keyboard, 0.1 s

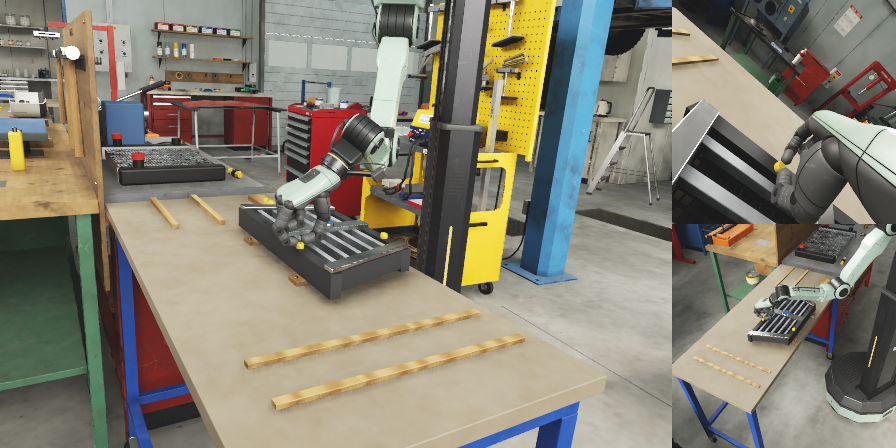R -60 338 1005, -10 99 3, -87 -8 -48, 2, tips 22 40 127, 25 68 131, 8 54 75, -13 51 67. Base. Camera 398, 1 28 96, 100 -5 0

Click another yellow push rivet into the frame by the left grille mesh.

> r8 x2 thumb -1 -10 4 index -2 10 6
